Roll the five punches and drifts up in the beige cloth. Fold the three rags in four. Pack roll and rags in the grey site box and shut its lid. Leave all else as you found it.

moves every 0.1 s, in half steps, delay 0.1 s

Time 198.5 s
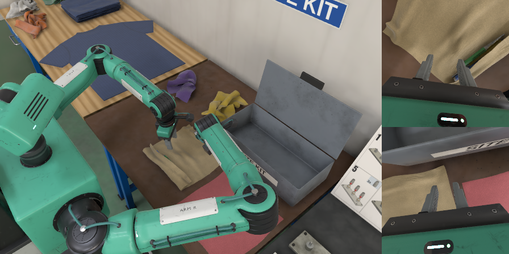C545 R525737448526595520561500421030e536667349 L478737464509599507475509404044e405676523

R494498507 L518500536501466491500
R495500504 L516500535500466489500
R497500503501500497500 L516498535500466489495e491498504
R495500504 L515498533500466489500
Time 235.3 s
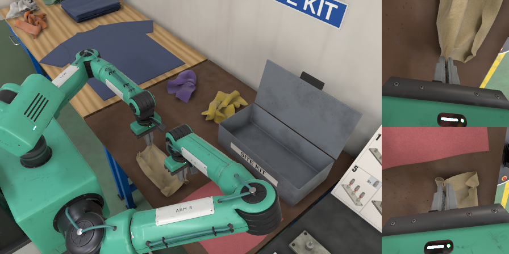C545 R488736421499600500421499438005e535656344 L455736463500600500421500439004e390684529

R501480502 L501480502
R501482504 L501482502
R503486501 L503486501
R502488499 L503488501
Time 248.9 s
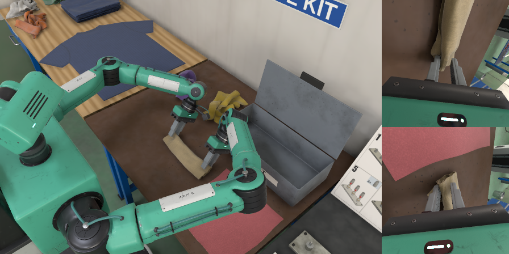C545 R510741437452579462438438451022e533675367 L477742478451579462438438451022e412687519

R497498499
hold
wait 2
R500492500505500496500 L499492498503500497500
R502484499509500490500 L500484500508498493500
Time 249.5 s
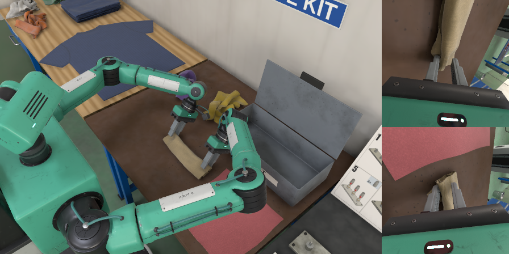C545 R510741437452579462438439451025e533674366 L477742478452579462438439451025e412687519

R502474499515498483500 L503474501514496486500
R503470501518498480500 L503470503517494483500
R505468502520498479500 L504468505519494482500
R508470503520496479503 L506470504519492482503
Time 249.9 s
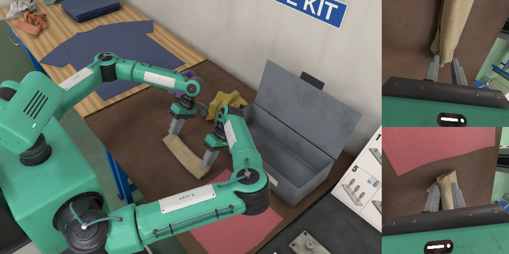C545 R511736437461587470432451445025e534669362 L478738479460586469434449444025e409683521

R509472501518494480500 L510472505519490484500
R514474499517492483500 L512474504518488486503e496472501
R521474494518488484500 L515476505518484486500e494466500
R524474490519482484503e501480465 L517476506519478484500e494470502
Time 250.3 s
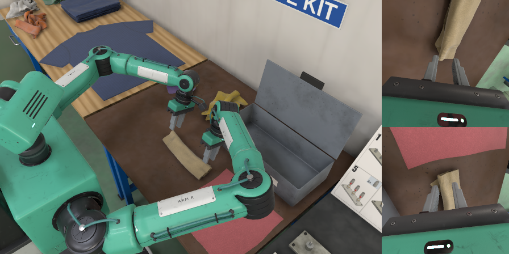C545 R513730437476595481429470436028e535662356 L480732480473594479434466433029e406676523

R527474487519478484500 L520474503519476484500
R532470488519478482500 L523474504518476484504
R535476484517476483500 L525480503518474484500
R535476486517474483503 L526476505517472483500
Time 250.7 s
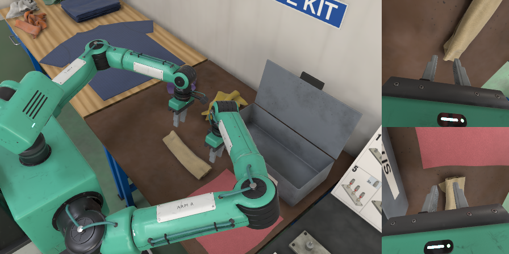C545 R521724435493600495439492421031e535657344 L486726481489599491446487417033e405668522

R533478485515476483500 L523478504515474483500
R530478484511478485500 L520480503512476487500
R526482485507480486500 L518484502510480487500
R522486489506482489500 L514488503508482488503
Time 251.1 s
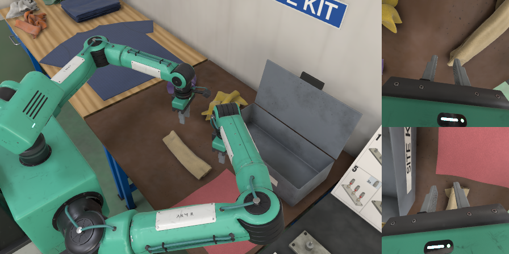C545 R527720432504600504453505412034e535656337 L491722482500600500461500408033e406665522

R516490492505488491500 L512490502505486491500
R509492494504492494500 L506492500502492495500
hold
L498498501
